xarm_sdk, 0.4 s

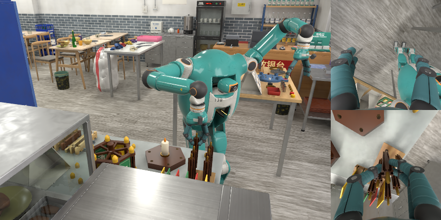R 515 -396 194, 0 0 -100, 14 99 0, 12, tips 0 -14 144, 12 14 146, -12 15 146. L 340 328 370, 0 0 -100, 0 -100 0, 126, tips 0 75 145, 12 -74 147, -12 -74 147. Base. Camera 1369 -887 756, -85 35 -39, 38 93 0
right.set_servo_cartesian([515.3, -396.4, 193.8, 179.8, -0.3, 171.9])
right.set_gripper_position(80)
right.move_thumb(0.0, -14.2, 144.1)
right.move_index(11.5, 14.4, 146.1)
right.move_middle(-11.5, 15.1, 146.0)
left.set_servo_cartesian([340.2, 327.9, 369.7, -179.9, 0.1, 0.0])
left.set_gripper_position(850)
left.move_thumb(0.0, 75.1, 145.4)
left.move_index(11.5, -74.1, 146.5)
left.move_middle(-11.5, -74.1, 146.5)
base.move(0.0, 0.0, 0.0)

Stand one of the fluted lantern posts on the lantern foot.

right.set_servo_cartesian([513.1, -395.0, 195.7, 179.8, -0.3, 171.1])
right.set_gripper_position(0)
right.move_thumb(0.0, 16.2, 126.5)
right.move_index(11.5, -10.3, 133.8)
right.move_middle(-11.5, -9.6, 133.7)
left.set_servo_cartesian([340.3, 328.1, 370.0, -179.9, 0.1, 0.0])
base.move(0.0, -0.1, 0.0)
